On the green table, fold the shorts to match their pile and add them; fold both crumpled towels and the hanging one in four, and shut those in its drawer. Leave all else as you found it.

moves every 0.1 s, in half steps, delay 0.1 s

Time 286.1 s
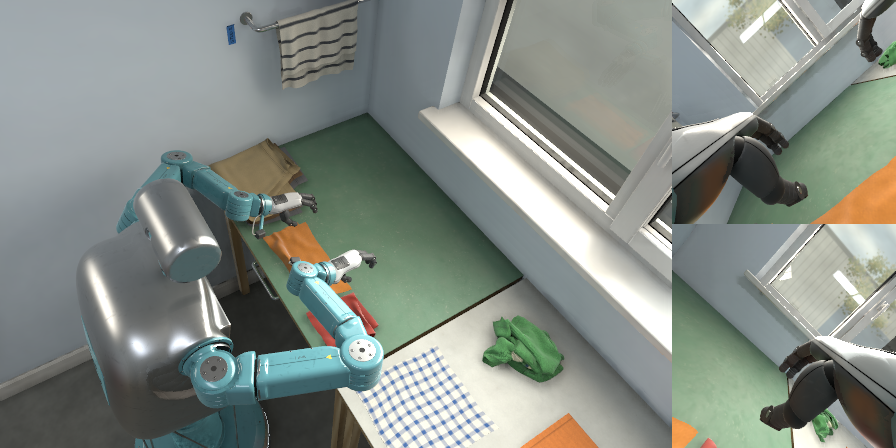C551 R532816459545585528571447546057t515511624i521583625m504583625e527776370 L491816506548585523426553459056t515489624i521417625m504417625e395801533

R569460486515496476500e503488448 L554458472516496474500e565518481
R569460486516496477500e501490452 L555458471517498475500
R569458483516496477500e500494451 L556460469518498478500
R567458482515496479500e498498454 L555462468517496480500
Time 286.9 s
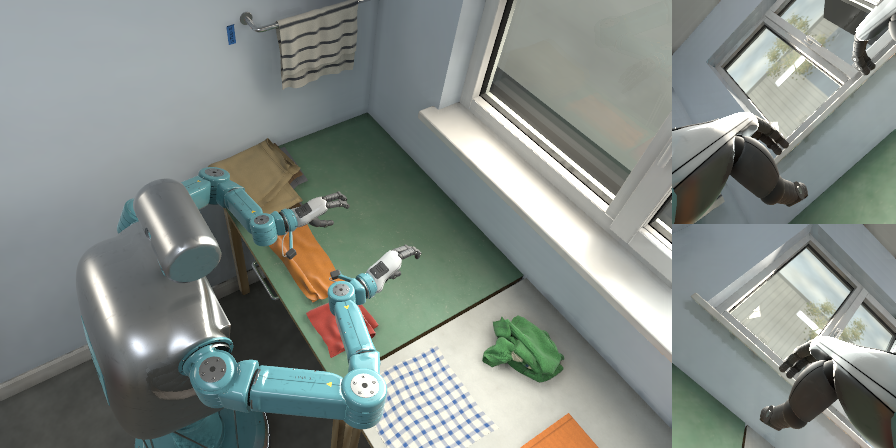C551 R562797454566558548548419533057t515511624i521583625m504583625e527775351 L516798493570558543448582474056t515489624i521417625m504417625e423806522

R566462480521504480500 L557460460521502480500
R565462479521506480500 L557464457521502480500e551488466
R565464479523506481500 L557462457521502480500
R564462480523506481500 L558464455523504481500
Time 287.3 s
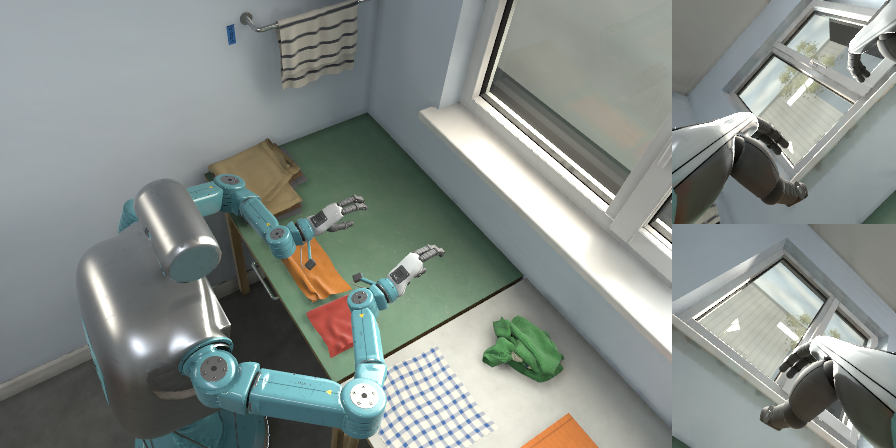C551 R576788450575540553537409517057t515511624i521583625m504583625e526778348 L528788485577540550461591488056t515489624i521417625m504417625e434804514

R564464480525508482500e501510510 L559464454526506481500
R562464479526510481500e503508518 L559464454526506481500
R563464477528512482500 L559464454526506481500
R563464477528514482500 L559464449526506481500e543474456
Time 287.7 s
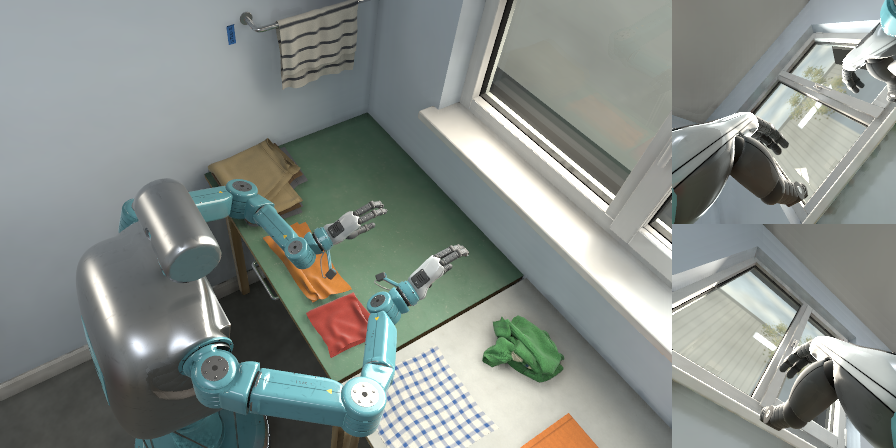C551 R590780445582520553525403498057t515511624i521583625m504583625e526780351 L541780475583519553474596507056t515489624i521417625m504417625e444801505

R561462476529514483500 L560464448528506482500e543468453
R560466475529514483500 L558464447529506483500e540468450
R562466475531514484500 L558466447529506483500e539470444
R561466476530514485500 L558466447531506484500e539466440
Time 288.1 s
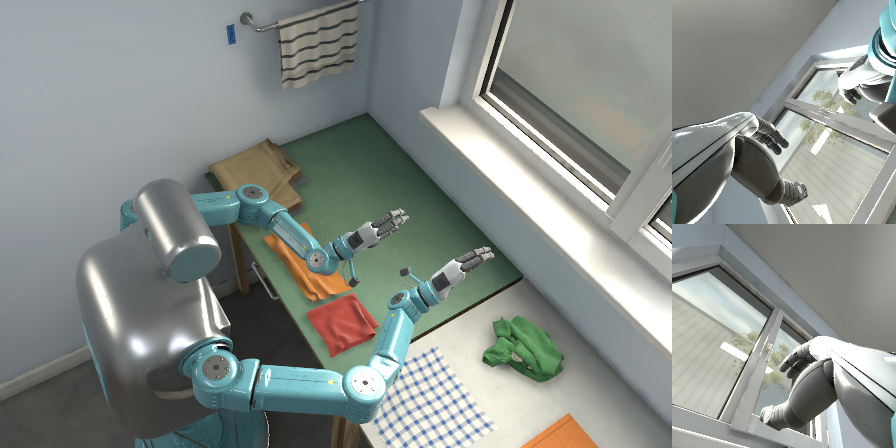C551 R604772440588499547512404475057t515511624i521583625m504583625e527783361 L554771464586496551487595529056t515489624i521417625m504417625e453794494

R556468478529514487500 L557468448530506485500
R550470479529514487500 L551470451527506486500
R539476482524512491500 L541478459522504490500
R528484484518510494500 L529484471516502493500
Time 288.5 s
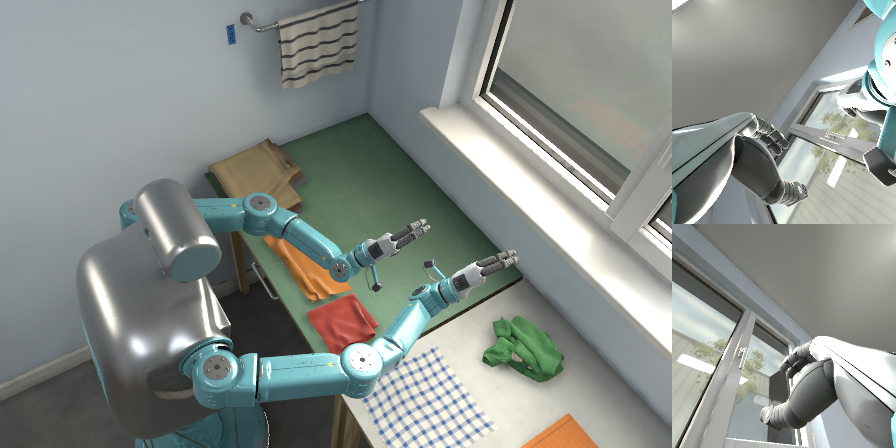C551 R615765436591482537501411455057t515511624i521583625m504583625e525785375 L565765454586478546497588548056t515489624i521417625m504417625e460788481

R515490491509506496500 L515490483509502496500
hold
R502500501
hold
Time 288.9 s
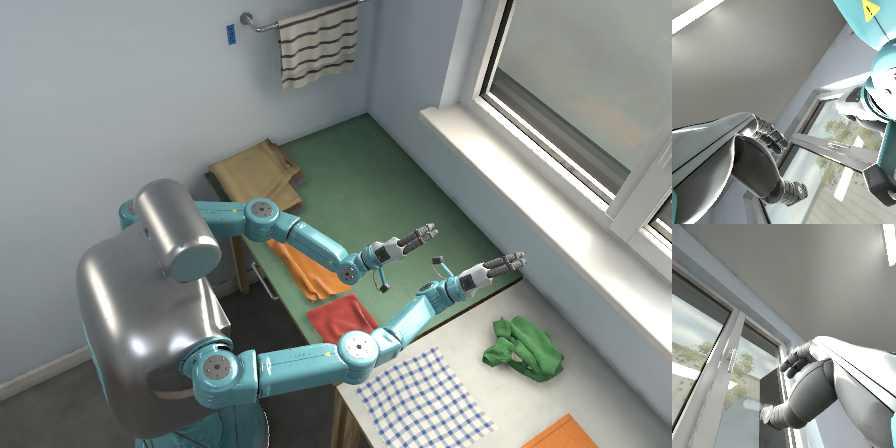C551 R617763434592479534498412452057t515511624i521583625m504583625e524786380 L567763452586475544499586551056t515489624i521417625m504417625e461787477

hold
hold
B501500503
B504502511
B509504522
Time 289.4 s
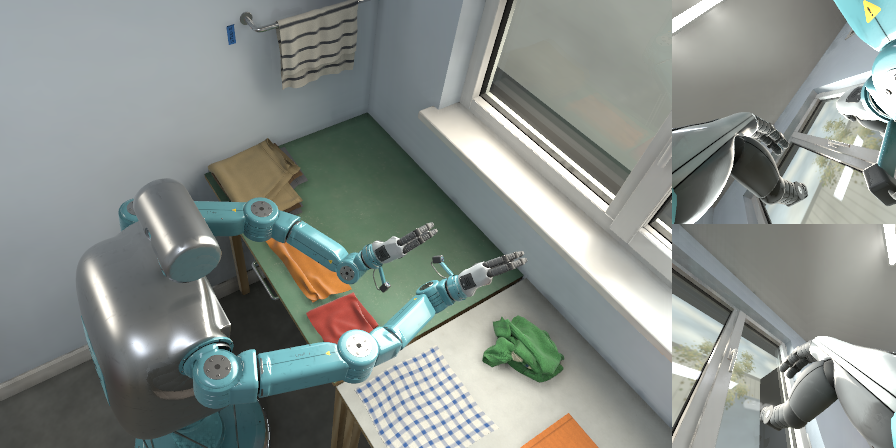C551 R617763437591479535499413452057t515511624i521583625m504583625e524786382 L567763454585475545498586551056t515489624i521417625m504417625e460787479

B515507533
B520509544
B523511553
R499500502 B526512561
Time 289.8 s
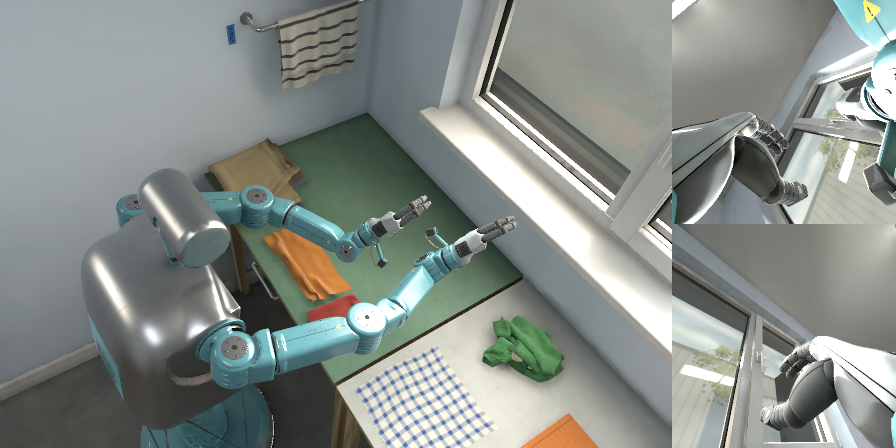C551 R615764473586480547505412452057t515511624i521583625m504583625e530786406 L563764483579475556491586550056t515489624i521417625m504417625e454787493

B528513567
B530515571
B532516574
B532516576
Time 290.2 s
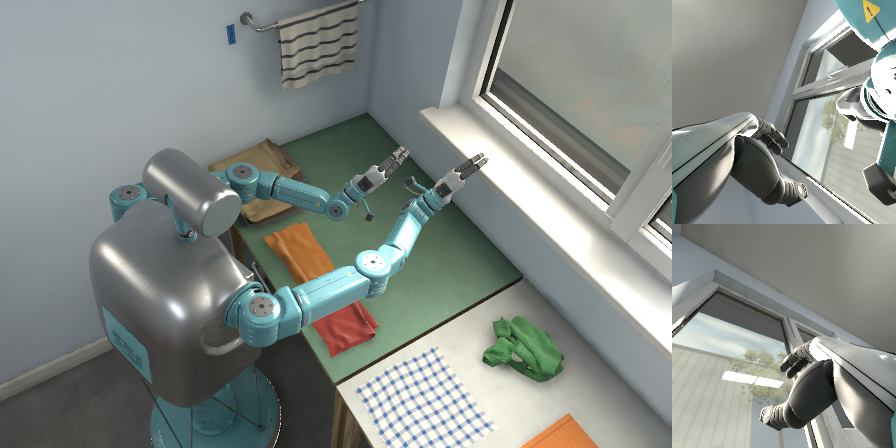C551 R601763531574479564515412454057t515511624i521583625m504583625e533786447 L548763530565475572481586547056t515489624i521417625m504417625e440787516

B532515576
B531515573
B529514568
B526513562
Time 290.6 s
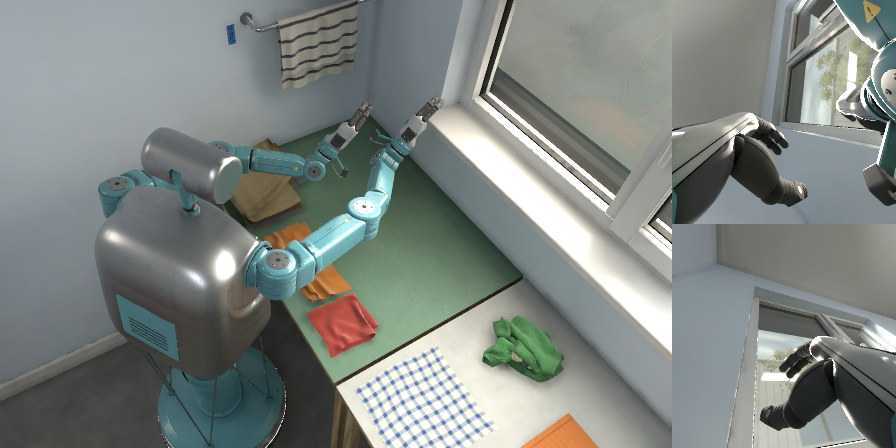C551 R574764586558480579525412459057t515511624i521583625m504583625e527786489 L523764573547475585471586542056t515489624i521417625m504417625e420787535

B523511554
B520509546
B515507536
B511504525
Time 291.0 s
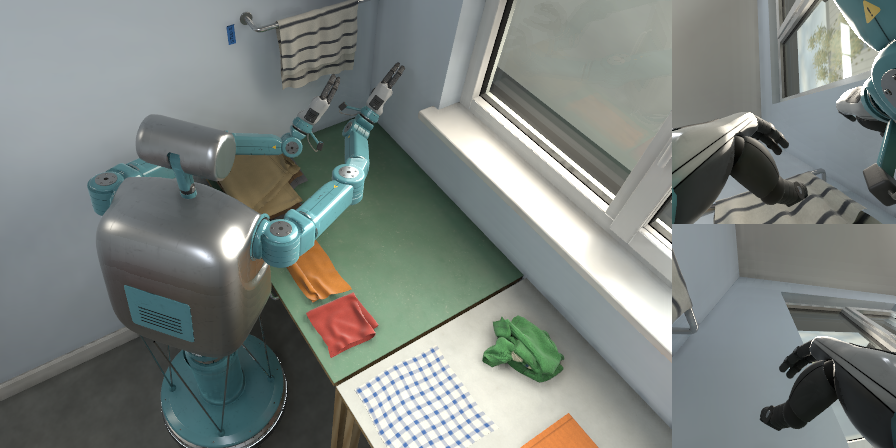C551 R550764618545480587531412463057t515511624i521583625m504583625e517786515 L501764598534475591465586537056t515489624i521417625m504417625e405787545

B506502514
hold
hold
hold
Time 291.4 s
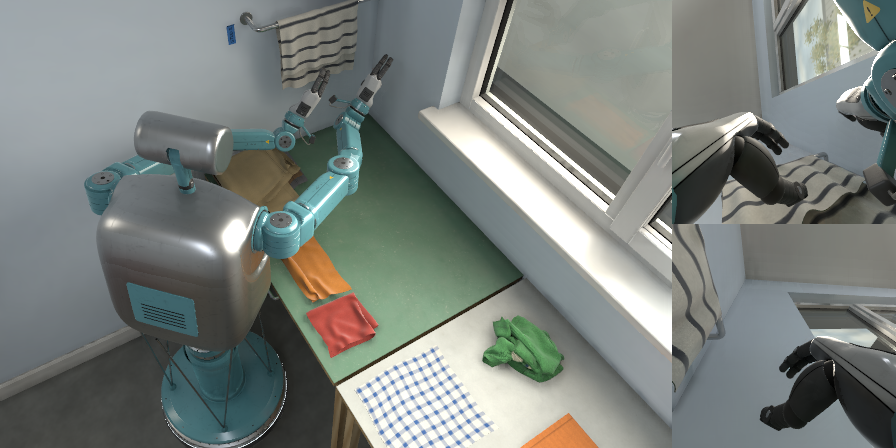C551 R545763622543479588532412464057t515511624i521583625m504583625e516786519 L497763601532475591464586536056t515489624i521417625m504417625e403787546

hold
hold
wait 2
B500500501
B500502504
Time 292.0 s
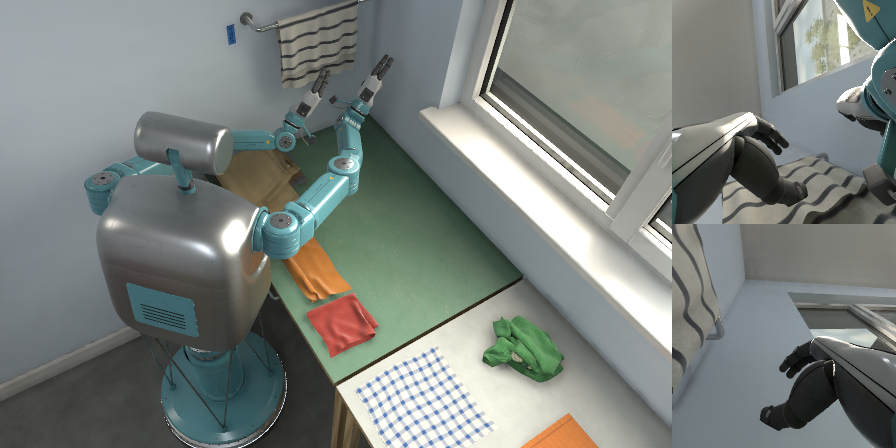C551 R545763622543480588532412464057t515511624i521583625m504583625e516786519 L497763601532475591464586536056t515489624i521417625m504417625e403787546

B501504509
B501505512
B501505513
B501504510
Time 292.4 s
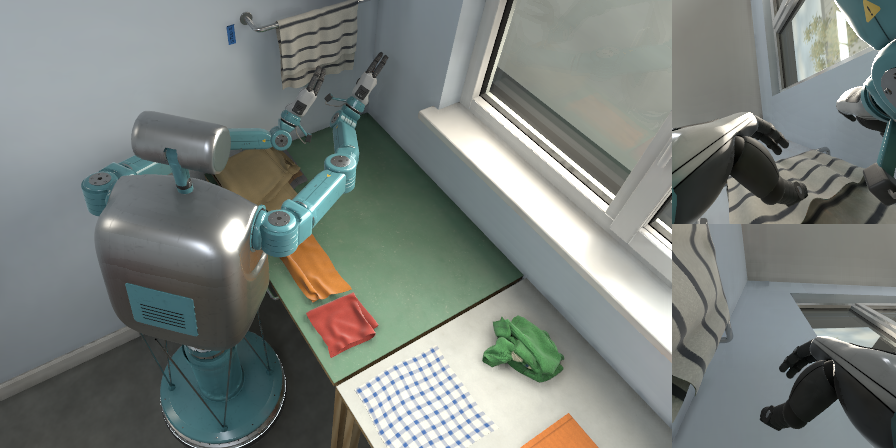C551 R539763627541480589533412465057t515511624i521583625m504583625e511786523 L491764604529475592463586535056t515489624i521417625m504417625e398787546

B501502505
hold
B500501501
B500501503
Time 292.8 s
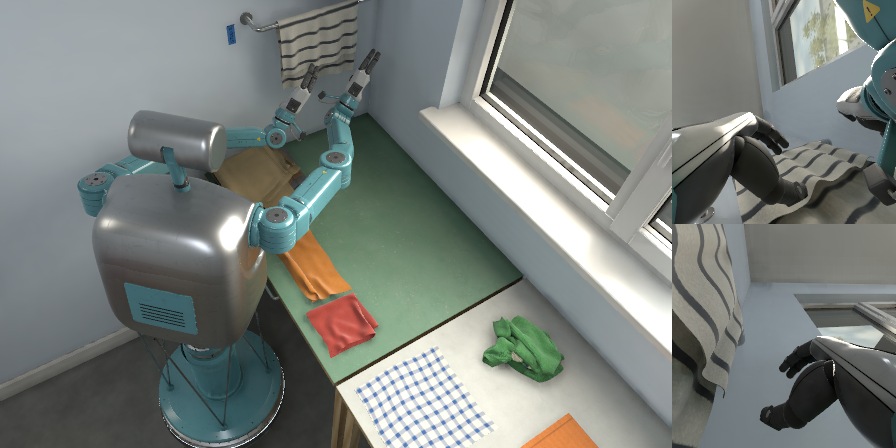C551 R536763629539480590534412465057t515511624i521583625m504583625e510786525 L489763606528475593462586535056t515489624i521417625m504417625e396787546

B500502505
B500502506
B501503506
B501503507
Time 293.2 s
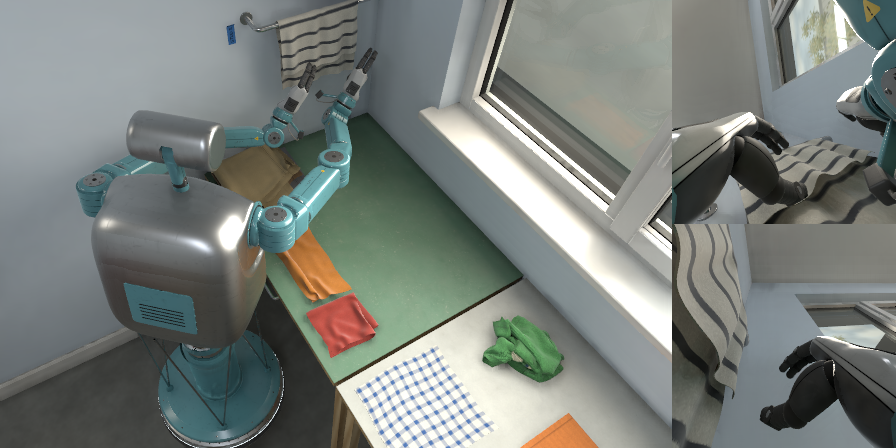C551 R532763631538480590534412466057t515511624i521583625m504583625e508786527 L485763607526475593462586534056t515489624i521417625m504417625e394787547

B501503508
B501503508
B501504508
B500504508
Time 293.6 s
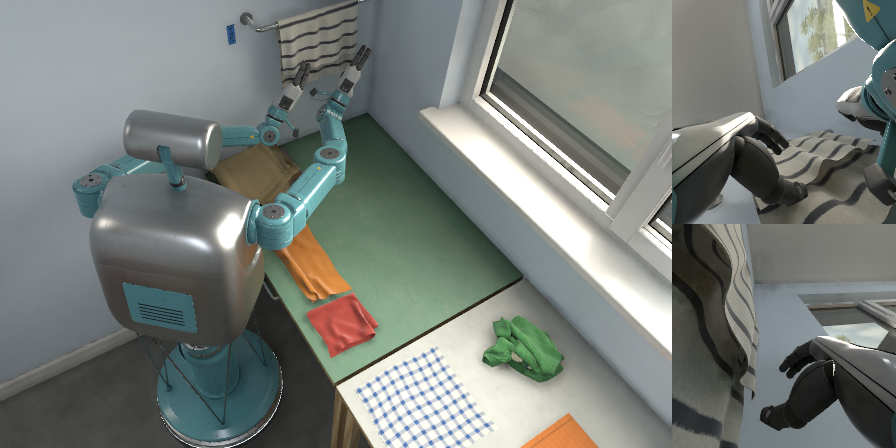C551 R526763635536480591535412467057t515511624i521583625m504583625e505786530 L480763609524475594461586533056t515489624i521417625m504417625e390787547

B500503507
B500502506
B501502505
B501502504
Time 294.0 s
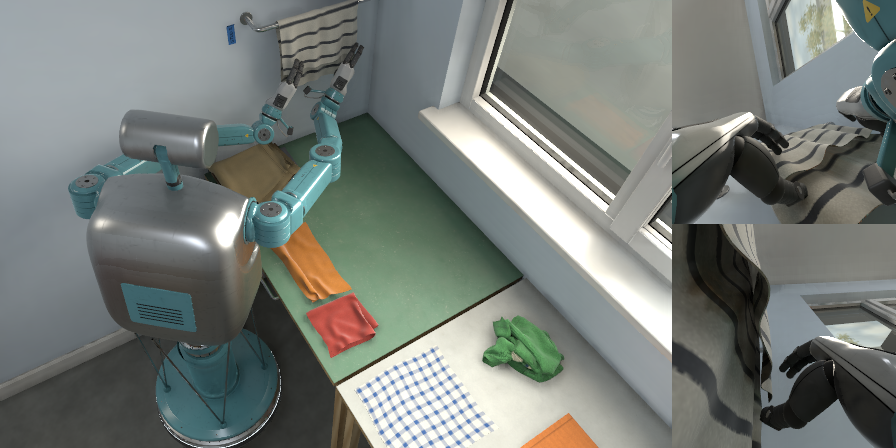C551 R521763637534480592536412467057t515511624i521583625m504583625e502786532 L476763611522475594460586532056t515489624i521417625m504417625e387787547

B500501503
hold
hold
hold
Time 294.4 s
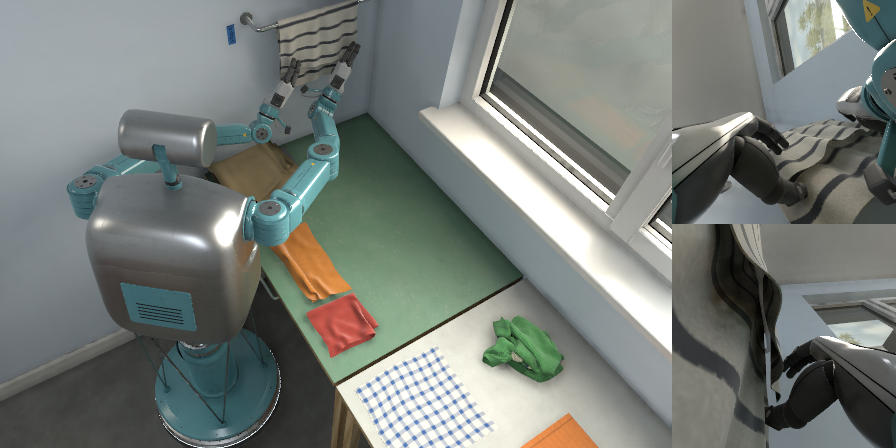C551 R519763638533479592536412468057t515511624i521583625m504583625e501786532 L474763612522475594460586532056t515489624i521417625m504417625e386787547

hold
hold
hold
hold
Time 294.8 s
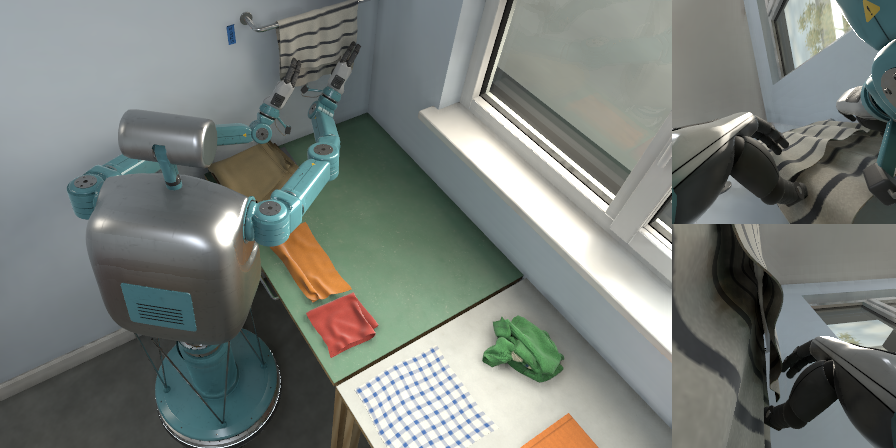C551 R519763638533480592536412468057t515511624i521583625m504583625e501786532 L474763612522475594460586532056t515489624i521417625m504417625e386787547

hold
hold
hold
hold
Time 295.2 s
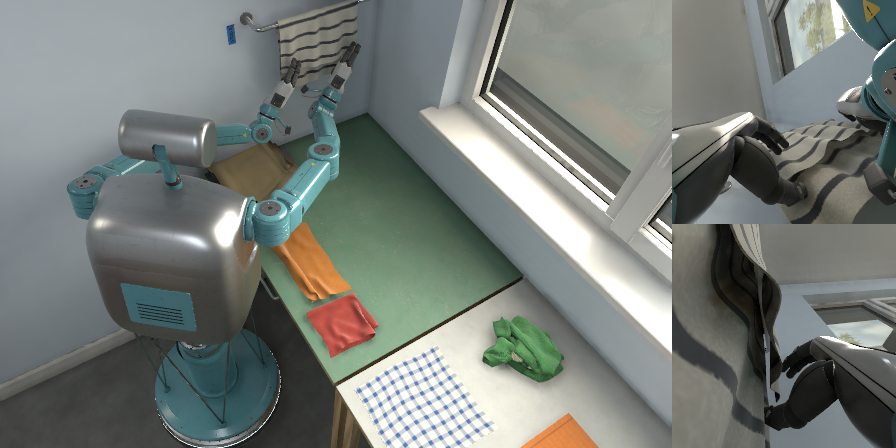C551 R519763638533480592536412468057t515511624i521583625m504583625e501786532 L474763612522475594460586532056t515489624i521417625m504417625e386787547

hold
hold
hold
R498500500500510500500t500507500i500494500m500494500 L498500500500510500500t500493500i500506500m500506500
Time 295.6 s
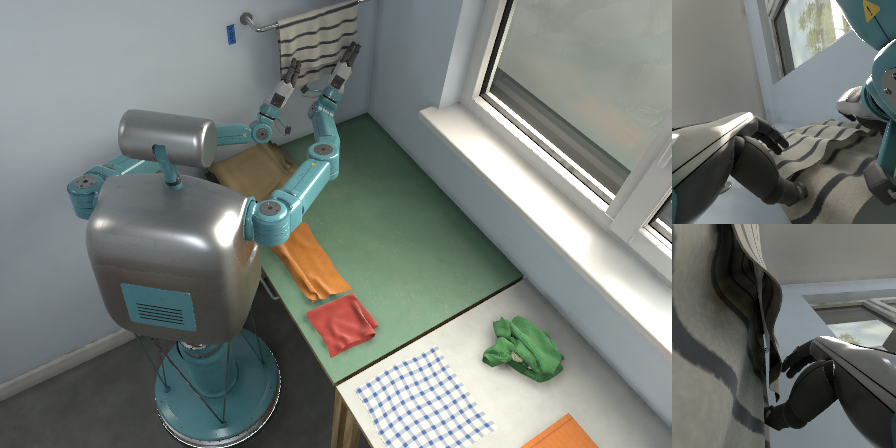C551 R519763638533480592536412468057t515511624i521583625m504583625e501786532 L474763612522475594460586532056t515489624i521417625m504417625e386787547

R496498501500520500500t500513500i500489500m500489500 L496498501500520500500t500487500i500511500m500511500
R492498503500516500500t500513500i500488500m500488500 L494498503500516500500t500487500i500512500m500512500
R496496503t500511500i500489500m500488500 L496496503t500489500i500512500m500512500
R500496500t500509500i500489500m500488500 L502496500t500491500i500512500m500511500
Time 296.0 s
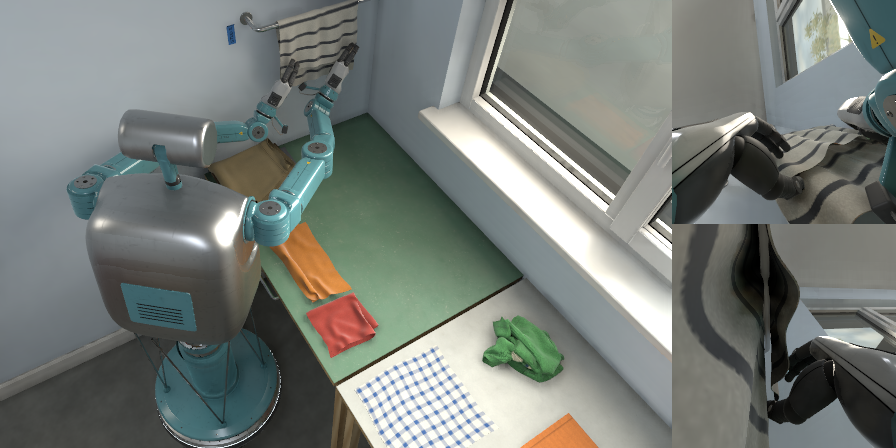C551 R519763639542480589532412464034t515523624i521571625m504572625e496786535 L473763612530475592463586536033t515477624i521428626m504429625e383786549

R498496500t500499500i500499500m500499500 L500494500t500492500i500506500m500505500
R496496501t501510497i500493498m500497498 L496496503t500497500i500505500m500504500
R496496501t502521493i499487496m500493497 L496496503t500501500i500501500m500501500
R498496500t503528490i499482494m500489496 Lt501492498i500508498m500505499
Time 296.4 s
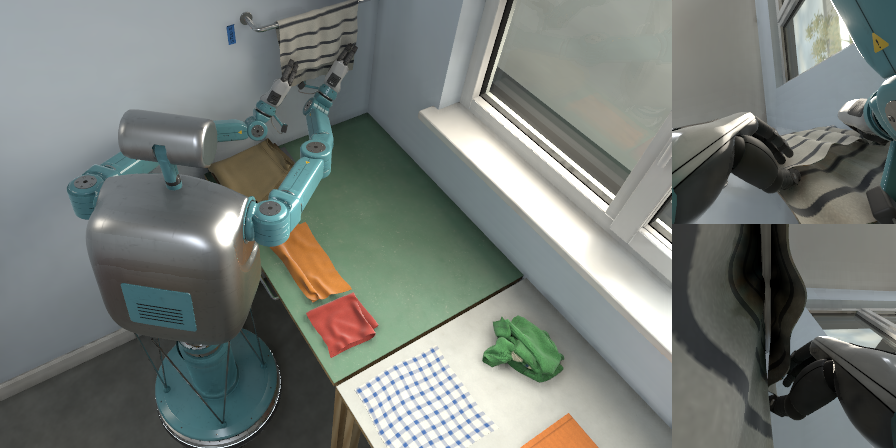C551 R518762639542479589533412464018t516531623i521563624m504565624e496786535 L473762612530475592463586536017t515470624i521437626m504437626e382786549

R498496500t502519493m500492498 L498496500t502483494i499513495m500507497
R498496500t499486505i501509503m500503503 Lt502483495i499512496
Rt499494503i500503502m500504503 L498498502t501493498i500505499m500503499
Rt500504499i500496499m500500501 Lt500499500i500501500m500500501
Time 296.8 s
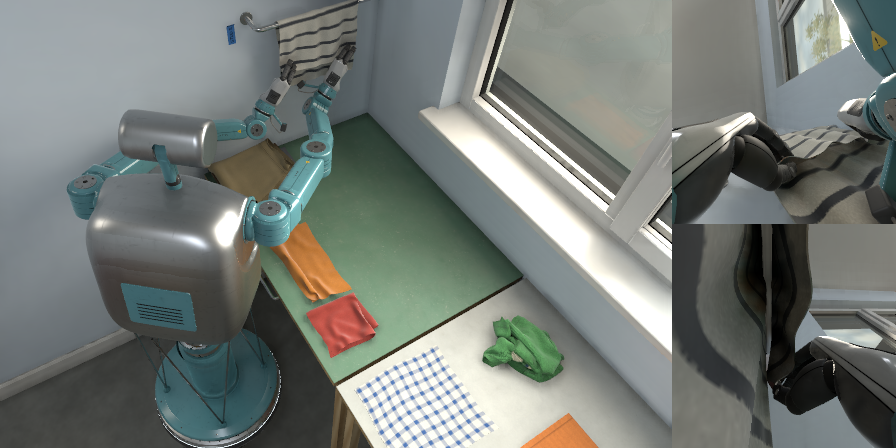C551 R518761639542479588533412464005t516539622i521559624m504559624e496785535 L473762612530475592463586536000t516460622i520446623m504443623e382785549

Rt499496502i500501501m500502501 Lt500501500i500501500
R498500500t499494502 Lt500503501i500499501
Rm500502501 Lt500504502m500499501
Li500498501
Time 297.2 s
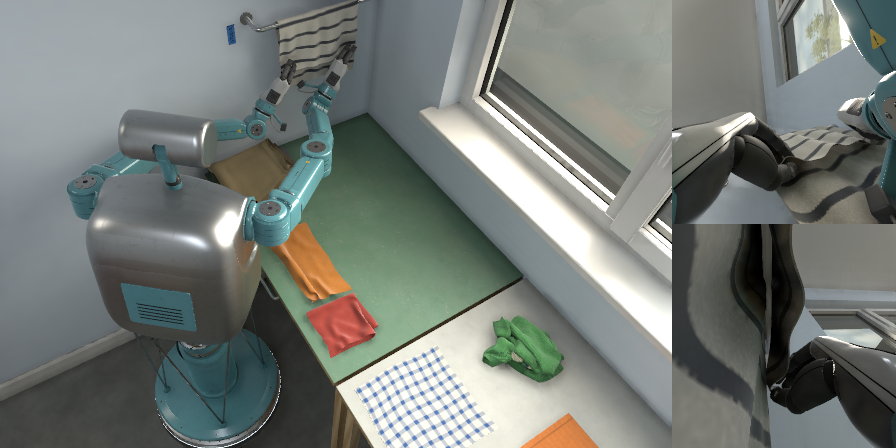C551 R518761639542479588533412464012t515534624i521561625m504561625e496785535 L473761612530475592463586536003t516462622i521445624m504443624e382785549

R500500500
Lt500501500m500501500
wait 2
Lt500501500
hold
Rt500495500i500505500m500505500 Lt500498500i500502500m500501500
R500502500t500490500i500510500m500510500 Lt500492498i500505498m500502499
R500504500t500485500i500515500m500514500 Lt501487496i500509497m500504498
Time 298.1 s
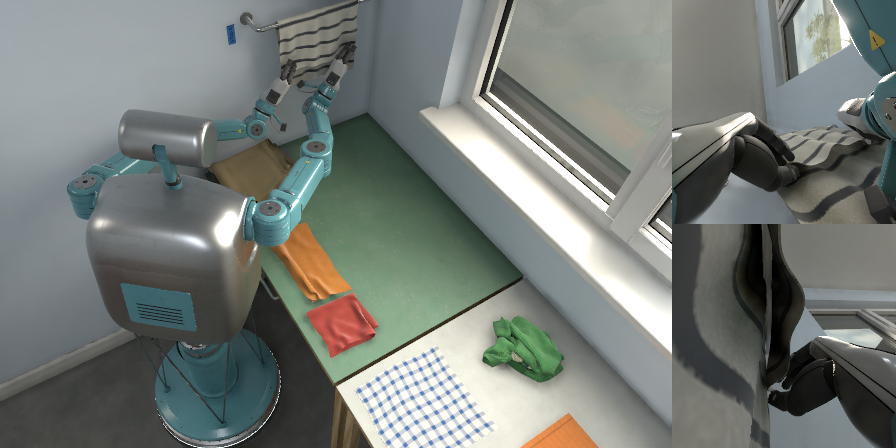C551 R518761639542479588533412464019t515530624i521564625m504564625e496785535 L473761612530475592463586536005t516464624i521445625m504444625e382785549

R500506500t500483500i500517500m500517500 Lt501488496i500508497m500504498
R500506500
hold
R500502500 Lt501489496
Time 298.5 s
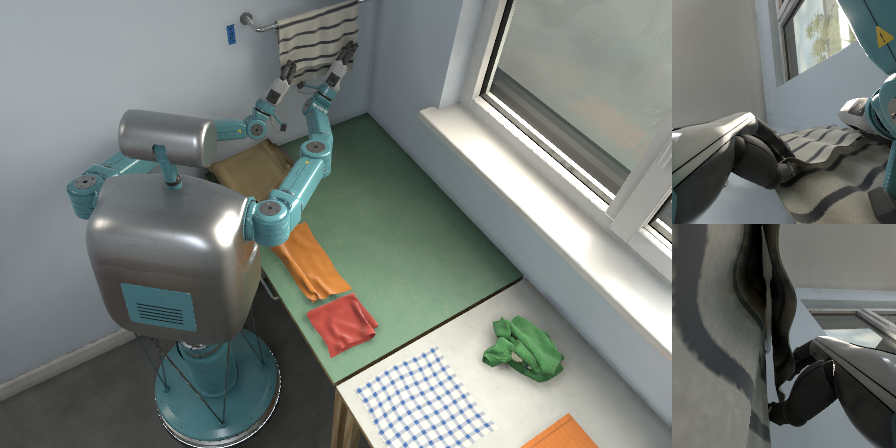C551 R518763639542479589533412464054t515513625i521582625m504582626e495786535 L473761612530475592463586536000t516461623i521447624m504447623e382785549

Li499508497m500501500
R498500502
hold
R498500502 Lm500501500
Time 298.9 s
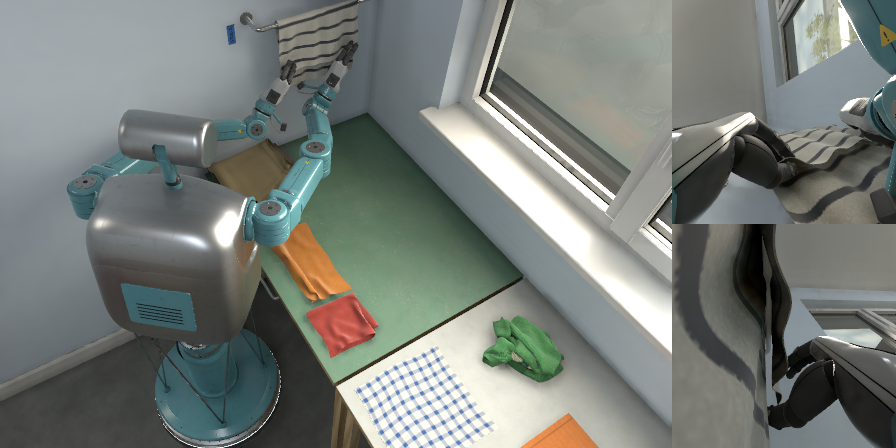C551 R518763639542479588533412464057t515511624i521583625m504583625e495786535 L473761612530475592463586536000t515460623i521447624m504448623e382785549

R496500503
R494500503
R495498505 Lm500501500
R495494505
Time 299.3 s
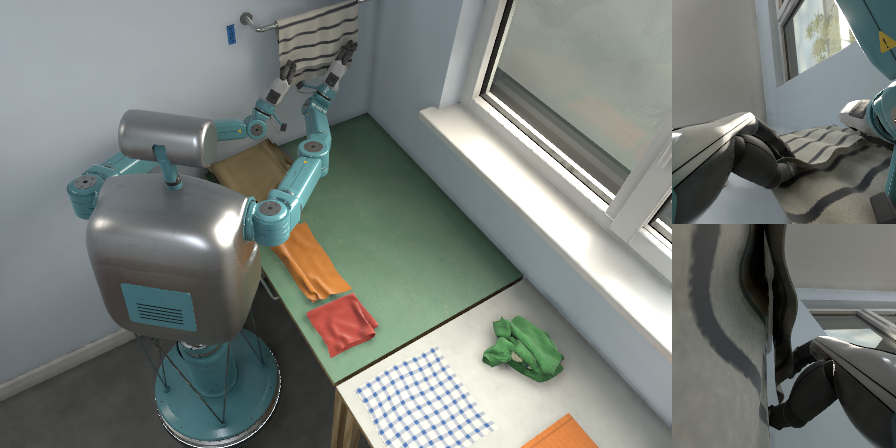C551 R517763639542479588532412464057t515511624i521583625m504583625e493786536 L473761612530475592463586536000t515460623i521447624m504448623e382785549

R496490503
R500486502
R500484502 Lt502489496
R500484500
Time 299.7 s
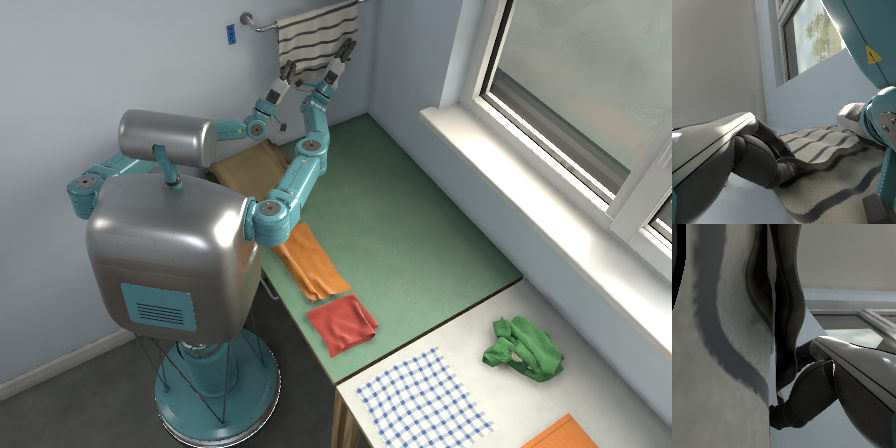C551 R517760640542480588533412464057t515511624i521583625m504583625e492785536 L473761612530475592463586536000t515460623i521447624m504449623e382785549

R500486500
hold
R500496500
hold
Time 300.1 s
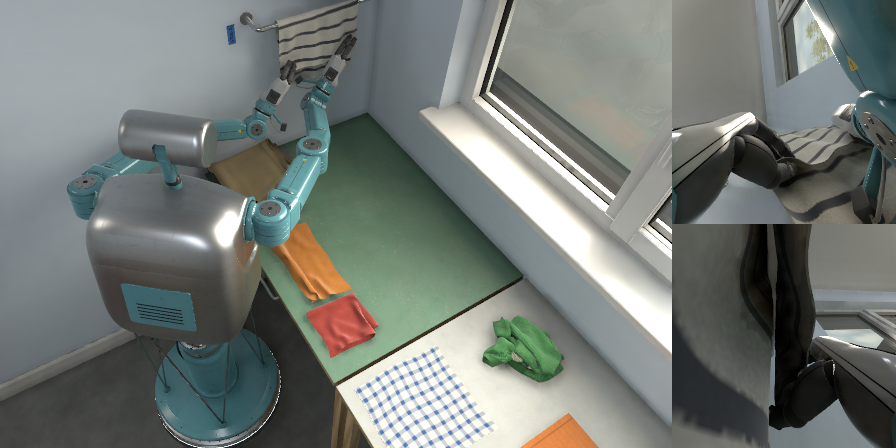C551 R516758640542480588533412464057t515511624i521583625m504583625e493784536 L473761612530475592463586536000t515460623i521447624m504449623e382785549

Li500509497
hold
Li499509497
Lm500501499
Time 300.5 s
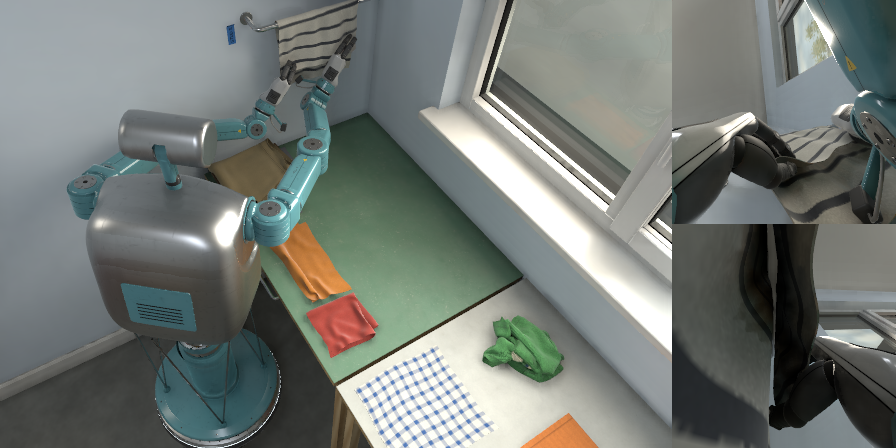C551 R516758640542479588533412464057t515511624i521583625m504583625e493784536 L473761612530475592463586536000t515460623i522447625m504449623e382785549

Lt502488496
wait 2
Lm500501500
hold
Li500510496
Lm501502500
hold
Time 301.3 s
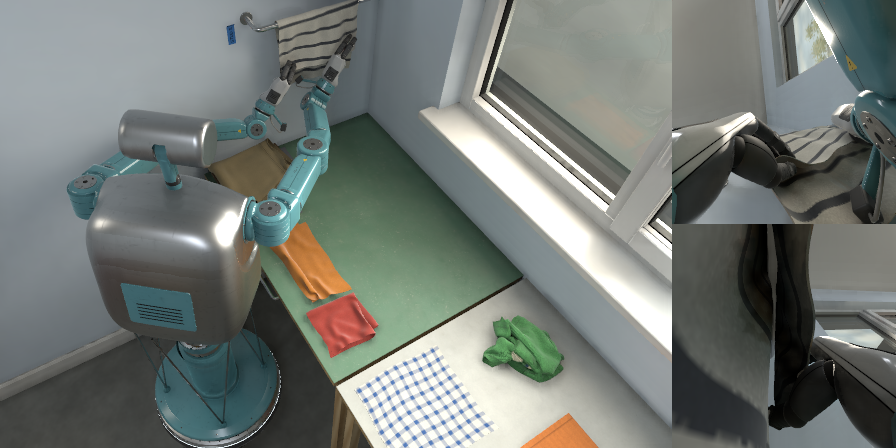C551 R516758640542479588533412464057t515511624i521583625m504583625e493784536 L473761612530475592463586536000t515460623i522447625m504449624e382785549

hold
Lt502488496m500502499
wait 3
Lt502488495
Rt501506500i500495500m500495500
Rt501507500
R500502500i500495500m500495500
Rt500504500i500495500m500495500
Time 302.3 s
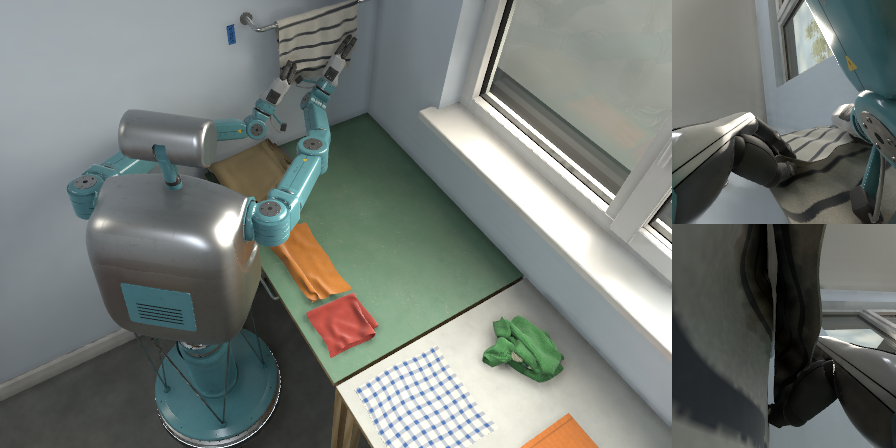C551 R516758640542479588533412464047t515516624i521578625m504579626e493784536 L473761612530475592463586536000t515460623i522447625m504449624e382785549

Rt500504500i500495500m500495500
Ri500495500m500495500
Rt500504500i500495500m500495500
Rt500504500i500495500m500495500
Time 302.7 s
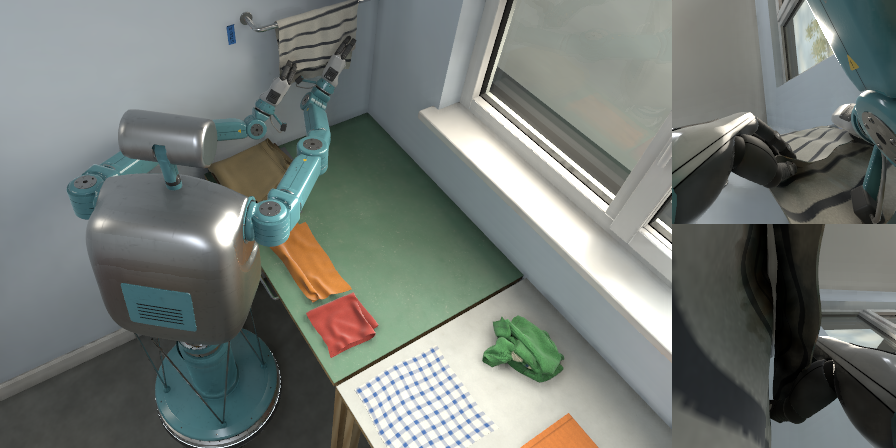C551 R516758640542479588533412464037t515520625i521573625m504573626e493784536 L473761612530475592463586536000t515460623i522447625m504449624e382785549

Rt500504500i500495500m500494500
Rt500505500i500495500m500494500
Rt500505500i500495500m500494500
Rt500505500i500495500m500494500
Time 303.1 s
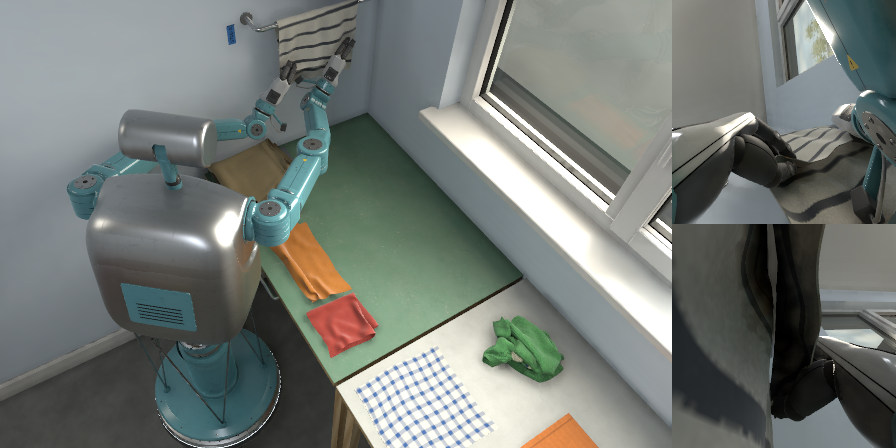C551 R516758640542479588533412464026t516525625i521566625m504566626e493784536 L473761612530475592463586536000t515460623i522447625m504449624e382785549

Rt499505500i500495500m500494500
Rt499505500i500495500m500494500
Rt500505500i500495500m500494500
Rt500505500i500495500m500494500
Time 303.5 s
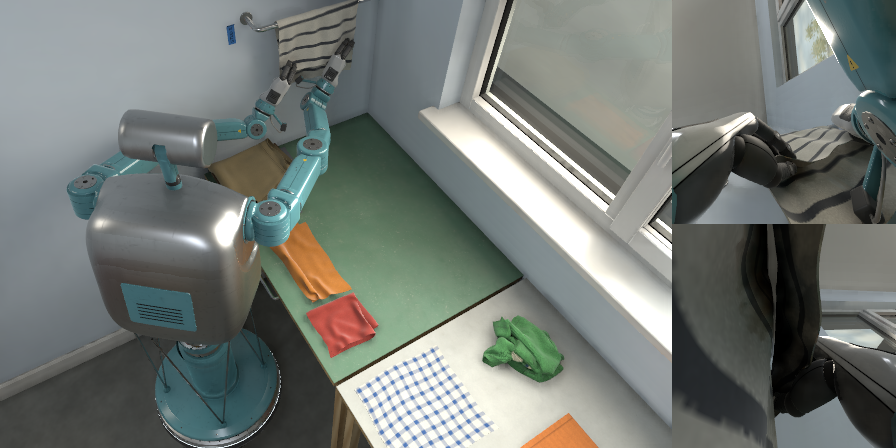C551 R516758640542479588533412464013t515531625i521560625m504558626e493784536 L473761612530475592463586536000t515460623i522447625m504449624e382785549

Rt500505500i500495500m500494500
Rt500505500i500495500m500494500
Rt500506500i500494500m500494500
Rt500506500i500494500m500494500
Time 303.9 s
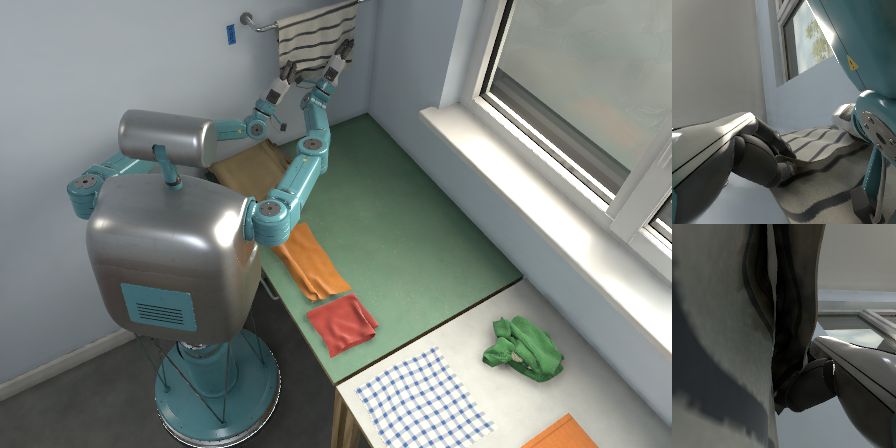C551 R516758640542479588533412464001t515537625i521555626m504551626e493784536 L473761612530475592463586536000t515460623i522447625m504449624e382785549

Rt500506500i500494499m500496499
Rt500508499i500494498
Rt500506498m500497498
Rt501512496i499492497m501495497
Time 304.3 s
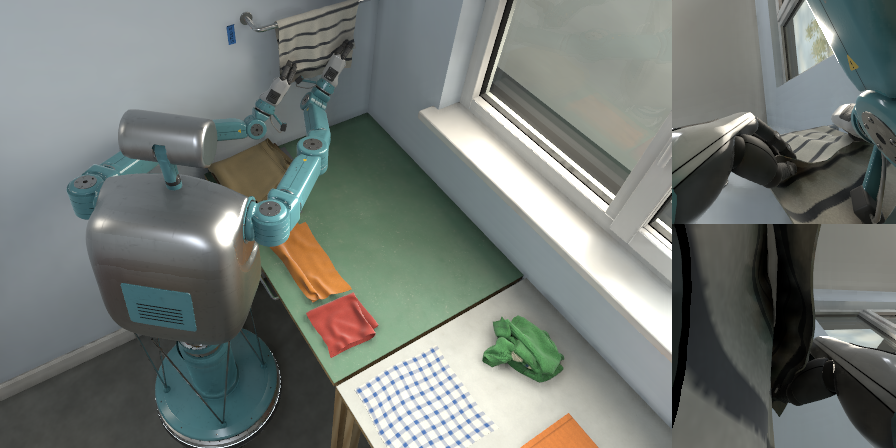C551 R516758640542479588533412464000t515539626i522551626m504549627e493784536 L473761612530475592463586536000t515460623i522447625m504449624e382785549

Rt502518493i498488495m501493496
Rt502520493i498486495m501492496
hold
Rt502520493
hold
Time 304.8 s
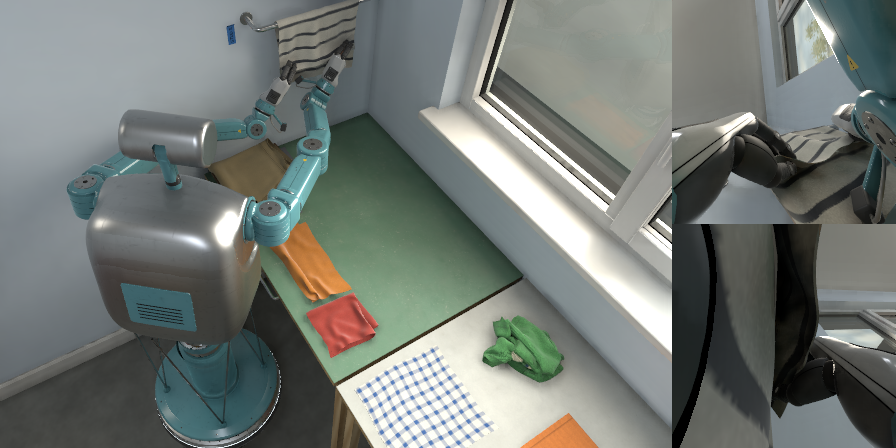C551 R516758640542479588533412464000t515539625i521550626m504549626e493784536 L473761612530475592463586536000t515460623i522447625m504449624e382785549

R500502500
hold
R500504498
hold
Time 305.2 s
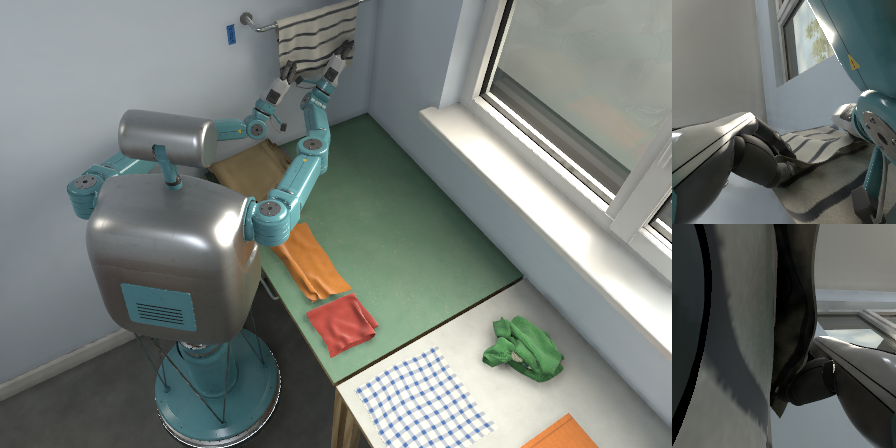C551 R516758640542479588533412464000t515539626i521550626m504549626e493784536 L473761612530475592463586536000t515460623i522447625m504449624e382785549

hold
R500502500
hold
R500502500
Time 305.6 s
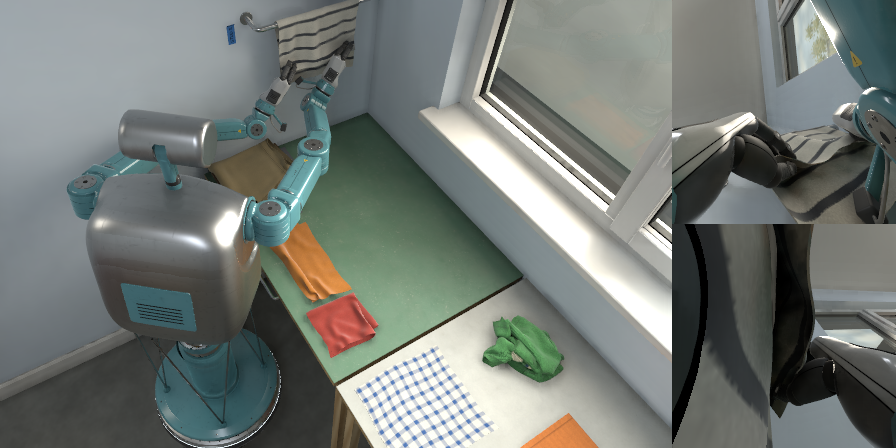C551 R516759640542480588533412464000t515539626i521550626m504549626e494784536 L473761612530475592463586536000t515460623i522447625m504449624e382785549

R502502500
hold
R500502500
R500502500
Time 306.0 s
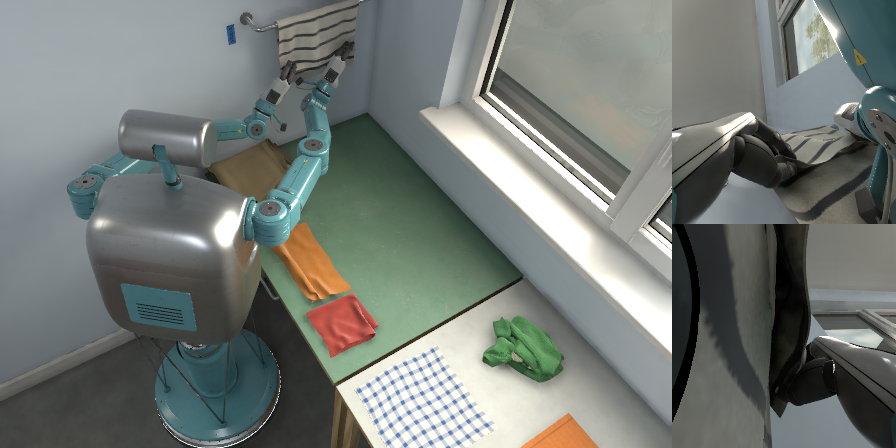C551 R517759640542479589533412464000t515539626i521550626m504549626e494784536 L473761612530475592463586536000t515460623i522447625m504449624e382785549

hold
R500502500
hold
hold
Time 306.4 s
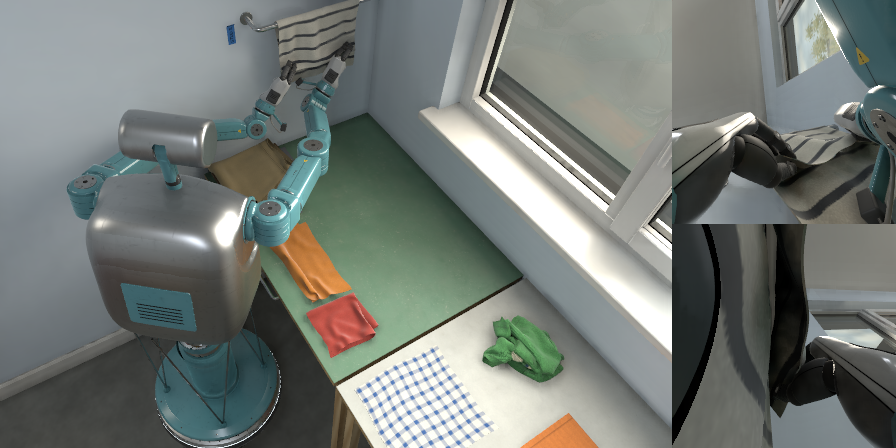C551 R517760640542479588533412464000t515539626i521550626m504549626e493785536 L473761612530475592463586536000t515460623i522447625m504449624e382785549

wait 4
R505494495496498499500 L503492495495500497500
R510486488491496495500 L508484489493500495500
R519474477487494494500 L515474479489500492500
R520468473483492493500 L516466475484502488500
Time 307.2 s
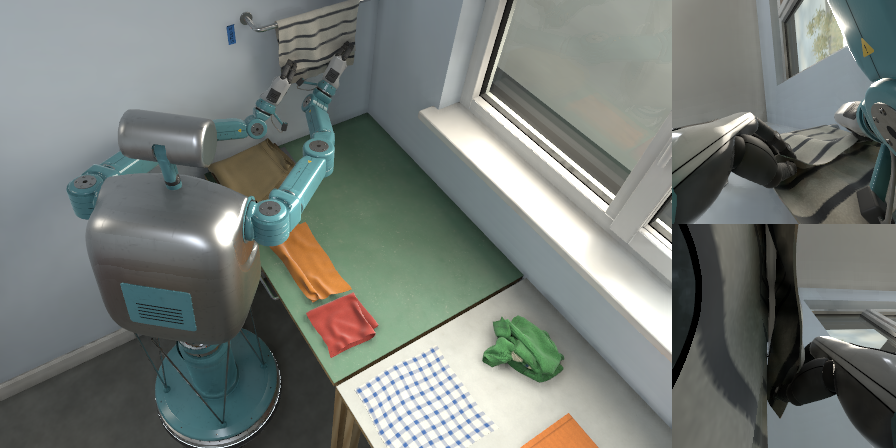C551 R518758638540482590531410469000t515539626i521550626m504549626e504782531 L474759611530477593466588533000t515460623i522447625m504449624e383785549

R520466471482492491500 L516462473482504489500
R520464469482492491500 L516462473482504491500
R518466469485494492500 L514460474484506490500e508476499
R517464467487494492500 L514460472485508492500e502466502
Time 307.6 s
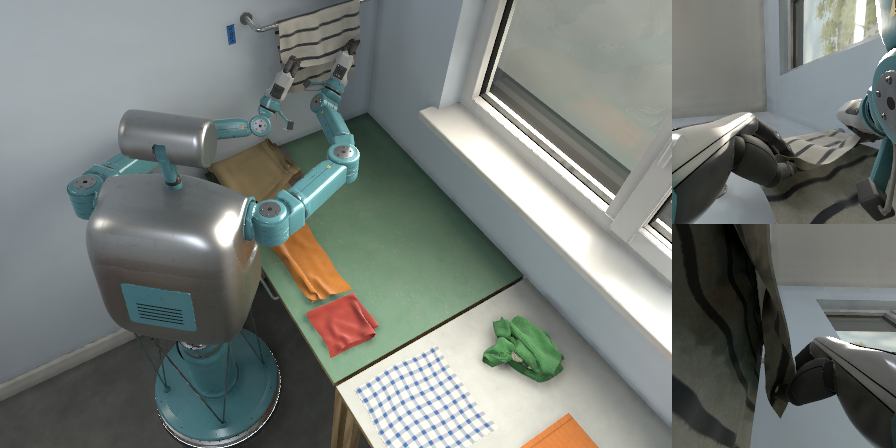C551 R522751632534492594527405482000t515540625i521550626m504549626e520777521 L478752606531487594474594521000t515460623i522448625m504449624e385782548

R515464467486496490500 L512460472485508494500e496460503
R513466468487498492500 L508462474485508494500e494460503
R510474474491500493500 L507470479487508496500e496464503
R506482483495500495500 L504480485492506499500e494474503
